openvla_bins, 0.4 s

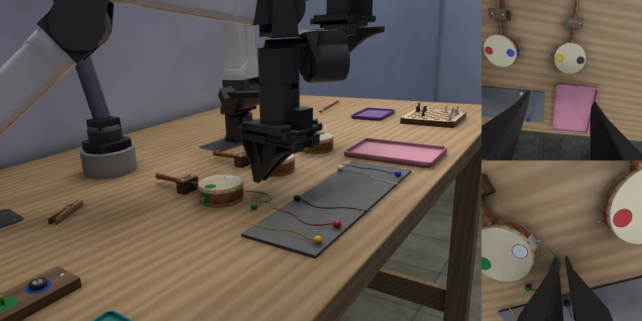R 29 21 696, 5 96 29, 71 -24 66, 10. L 151 -178 833, 4 96 28, 69 -23 69, 75. Camera 256, -6 -95 -30

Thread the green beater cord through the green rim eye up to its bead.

129 129 125 126 83 110 36 128 128 128 128 128 128 255
